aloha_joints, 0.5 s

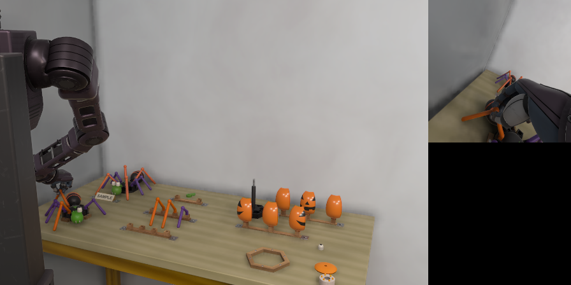R joints 53 1 -107 59 2 -71 136, 555 44 80, 38 13 -91, 81 -51 27, 5, tips 13 29 105, 20 47 105, 5 45 105, -8 36 47, -18 35 43. Torso joints 840. Base. Camera -887 -440 611, 97 -4 -24, -4 -100 0
[0.924, 0.011, -1.869, 1.036, 0.032, -1.235, 2.378, 0.06, 0.013, 0.029, 0.105, 0.020, 0.047, 0.105, 0.005, 0.045, 0.105, -0.008, 0.036, 0.047, -0.018, 0.035, 0.043, 0.840, 0.000, 0.000, 0.000]

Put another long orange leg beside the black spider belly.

[0.922, 0.012, -1.869, 1.034, 0.033, -1.233, 2.380, 0.23, 0.013, 0.020, 0.104, 0.020, 0.057, 0.105, 0.005, 0.056, 0.105, -0.009, 0.035, 0.047, -0.018, 0.035, 0.043, 0.840, 0.000, 0.000, 0.000]
